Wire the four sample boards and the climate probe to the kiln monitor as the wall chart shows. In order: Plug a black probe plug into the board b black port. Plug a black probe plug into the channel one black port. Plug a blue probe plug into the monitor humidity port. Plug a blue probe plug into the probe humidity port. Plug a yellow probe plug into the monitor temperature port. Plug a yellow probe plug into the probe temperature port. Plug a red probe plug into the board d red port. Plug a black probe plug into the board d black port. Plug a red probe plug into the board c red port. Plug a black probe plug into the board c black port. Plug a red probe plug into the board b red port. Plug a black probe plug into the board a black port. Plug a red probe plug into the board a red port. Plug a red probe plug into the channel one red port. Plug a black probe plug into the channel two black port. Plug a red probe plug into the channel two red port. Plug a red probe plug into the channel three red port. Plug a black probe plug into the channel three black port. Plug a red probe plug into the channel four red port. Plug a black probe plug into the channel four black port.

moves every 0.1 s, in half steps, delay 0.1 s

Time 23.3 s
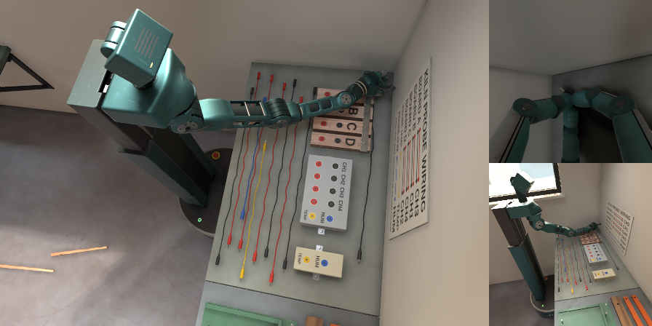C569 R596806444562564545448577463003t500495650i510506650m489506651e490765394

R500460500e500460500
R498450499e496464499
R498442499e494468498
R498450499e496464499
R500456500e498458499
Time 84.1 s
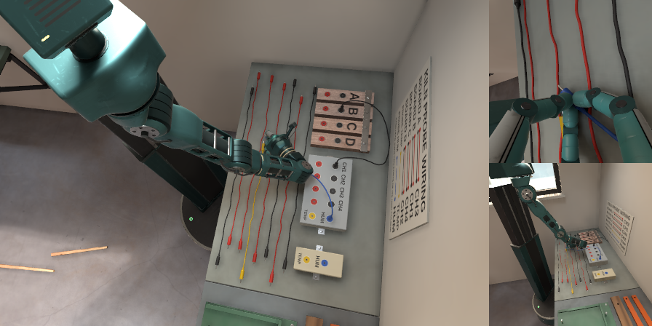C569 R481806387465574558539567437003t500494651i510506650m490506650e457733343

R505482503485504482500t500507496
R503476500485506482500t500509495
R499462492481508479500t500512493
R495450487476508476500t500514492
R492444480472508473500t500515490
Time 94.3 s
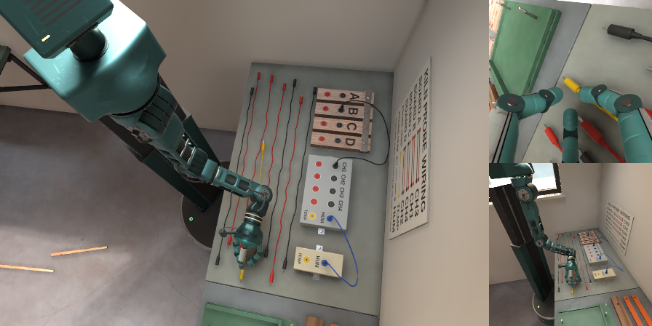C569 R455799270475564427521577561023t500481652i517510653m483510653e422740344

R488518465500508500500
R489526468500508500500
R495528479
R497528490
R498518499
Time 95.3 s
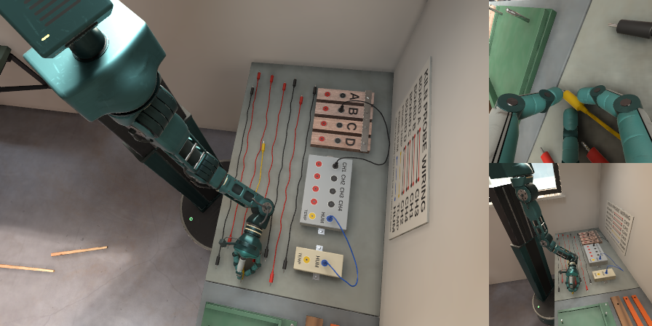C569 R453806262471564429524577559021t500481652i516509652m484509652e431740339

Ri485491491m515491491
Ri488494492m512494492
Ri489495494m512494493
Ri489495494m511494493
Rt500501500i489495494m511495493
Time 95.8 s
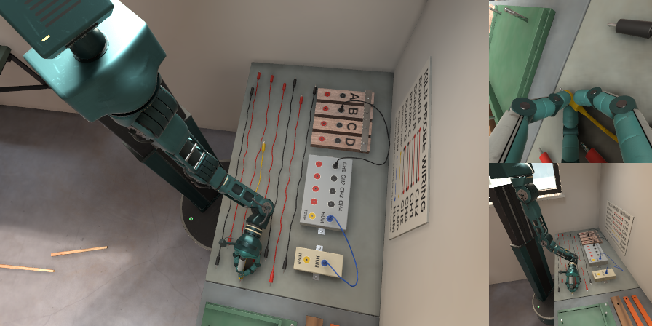C569 R453807262471564429524577559007t500491653i512507651m488507651e431740339

Ri489495494m511495494
Rt500502500i489496494m511494494
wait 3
Rt500513493i488493493m513493493
Rt500525483i474485480m527485480
Rt500532475i464479466m537479466
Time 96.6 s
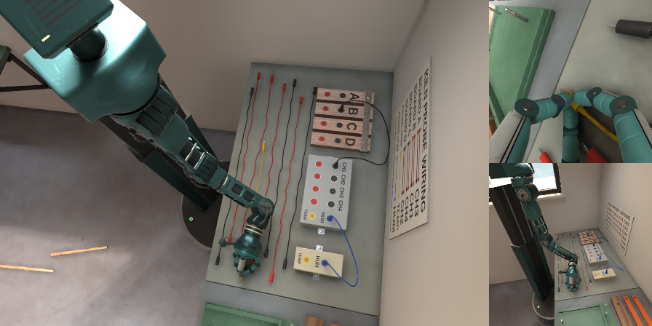C569 R453806262471564429524577559004t500496651i511507651m488507651e430740339

Rt500525480
Rt500525480i465480468m535480467
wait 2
Rt500495501
Rt500493501
Rt500490502
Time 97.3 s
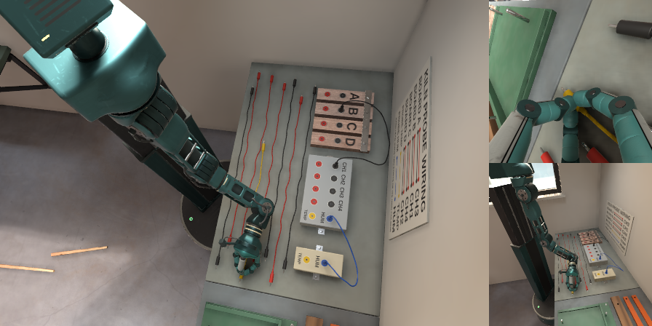C569 R453806262471564429524577559000t500499649i510506650m489506651e430740339

Rt500499500
Rt500503500
Rt500505499
hold
hold
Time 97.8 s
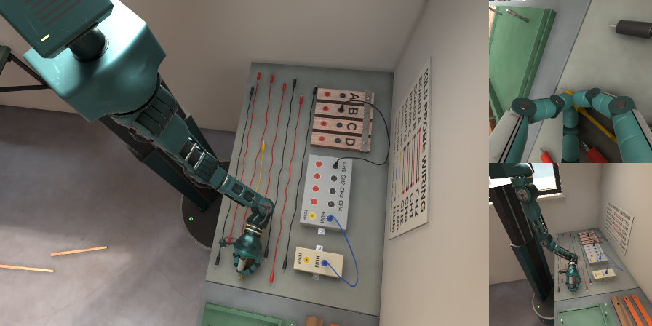C569 R453806262471564429524577559003t500495650i510506650m489506651e430740339

hold
R500488500
R500472500501502498500
R506464502506512492500
R517462507513522485500
R544458521524526476500
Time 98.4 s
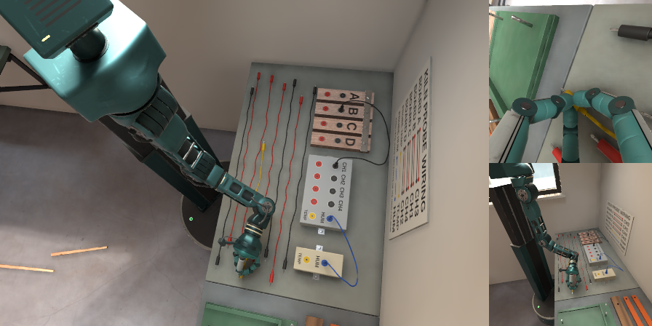C569 R453800263469567433531574560003t500495650i510506650m489506651e428740340

R568456535533524467500
R586458548538518463500
R591460554541512463500
R590462556544510462500
R587464556544508462500
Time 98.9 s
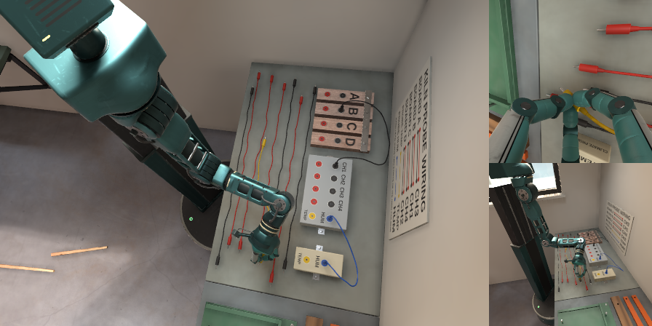C569 R474790275485592464560537571002t500495650i510506650m489506651e433740338

R586464555544504465500
R586464555544502465500
R583468556547500464500
R582476557547496464500
R577486557547496464500
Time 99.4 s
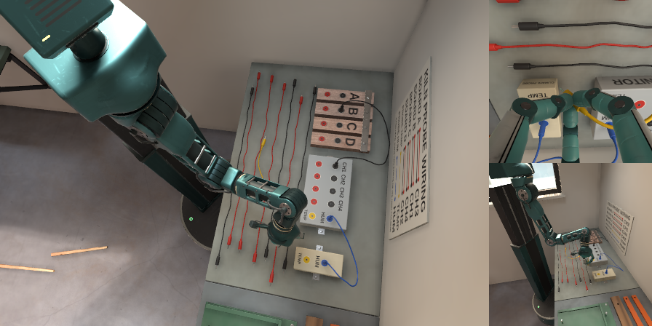C569 R497781292517598504566486574002t500495650i510506650m489506651e442738333

R569500555547496467500
R556516546549500468500
R541528536548506473500
R521528519537510479500
R507524507525510486500
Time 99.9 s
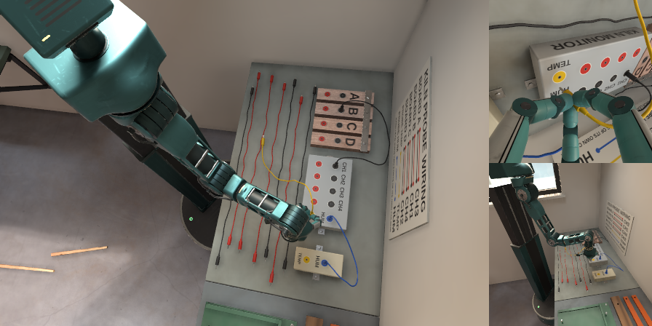C569 R513783306542580543555440558002t500495650i510506650m489506651e445736328

R500516503515506493500
hold
hold
hold
hold
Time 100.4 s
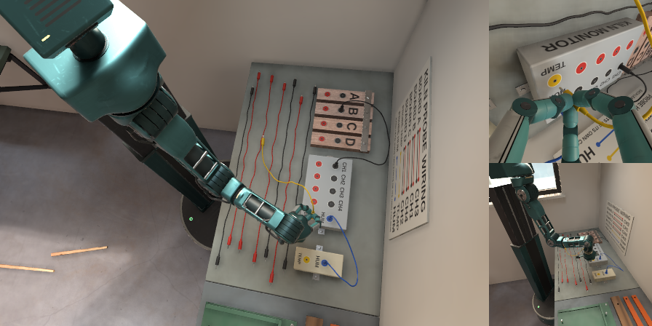C569 R514786307547574548554433550002t500495650i510506650m489506651e444736327

hold
hold
R498508499501500498500
R498514499505500496500
R500516500
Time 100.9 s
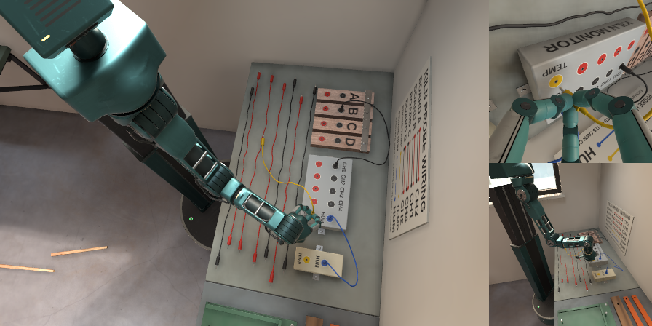C569 R514787306548573549554432550002t500495650i510506650m489506651e443736327

R500512500
R500514500
R500516500
R500510500
hold
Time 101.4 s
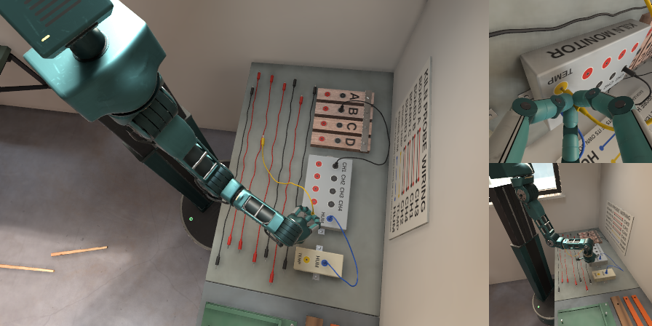C569 R514790307549572550553430549002t500495650i510506650m489506651e443736327

hold
hold
R500514500
R500522500
R501522498
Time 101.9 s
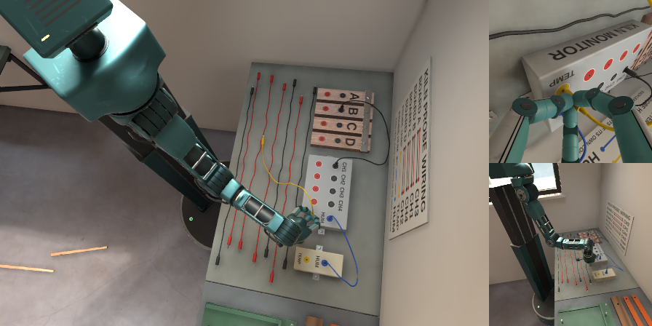C569 R514792307549571550552430549002t500495650i510506650m489506651e443736327

R498522499
R500520500
hold
hold
R499508502i480489486m520489486
R499502502t500501500i499500500m501500500
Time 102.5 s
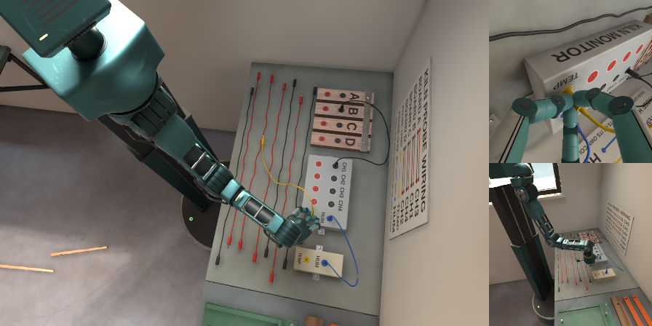C569 R514793306549571550552430548002t500495650i510506650m489506651e443736327

R500500500t500499500i501500500m499500500
Rt500498500i502501500m499501500
Rt500497500i502501500m498501500
R499498502t500496500i502501500m498501500
R497492498t500490501i506504501m494504501
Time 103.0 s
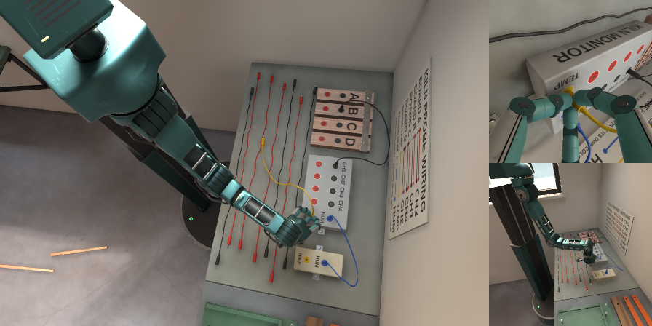C569 R514793306549572550553431549008t500493650i512507651m487507651e443736327

R493484493t500490502i507504501m492504501
R486474485t500492502i504502501m494503501
R479462481i500500501m499501501
R474450474m502499501
R473446472503504500500t500499500
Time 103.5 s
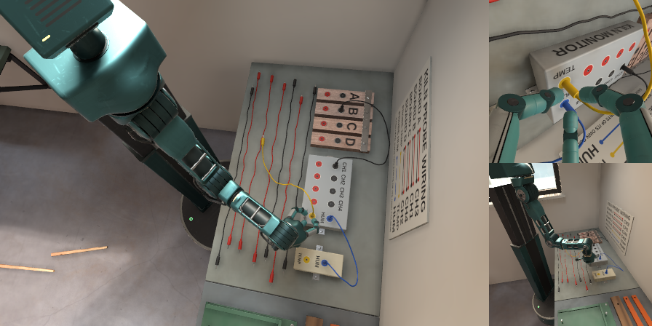C569 R510786303549572550553431549024t500481652i518510652m481511653e442736326

R477452477506518495500m502499500
R481462485508536489500
R483462496513548485500
R484456506517554483500
R487456518523556482500
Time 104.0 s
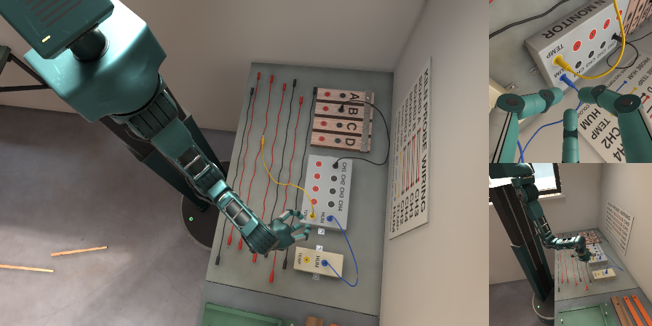C569 R505773298568563538558423527023t500481652i517510652m483510653e436738329

R494458530526554484500
R497460542532552489500
R501464554537550492500
R502472567541546497500
R499480578547542503500
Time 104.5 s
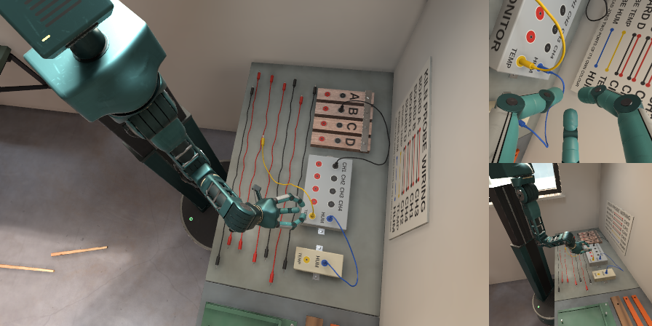C569 R504762308586548514550417476023t500481652i517510652m483510653e423740342

R497492588551536511500
R493504593552530517500
R487518596552524524500
R481530597551520531500
R475538592550516537500
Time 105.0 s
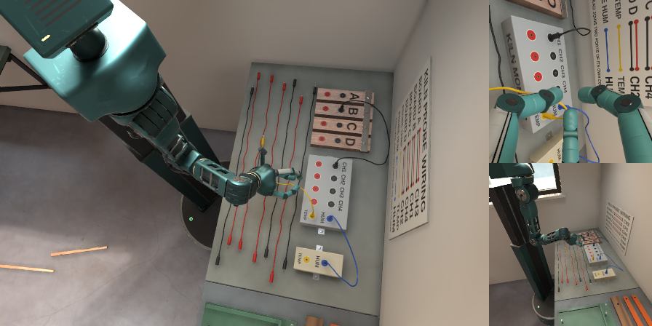C569 R502762333581557511546448428023t500481652i517510652m483510653e413739351

R467546589546512542500
R460552582544508545500
R456556574543508547500
R452556564540508550500
R450556558540508550500
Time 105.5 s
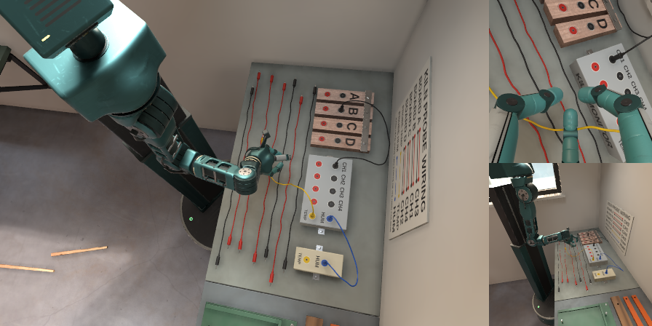C569 R491776356555577531547501412023t500481652i517510652m483510653e408739350

R452556552540510550500
R455554547539510549500
R461550541539510549500
R465550536540512548500
R473546532538514546500
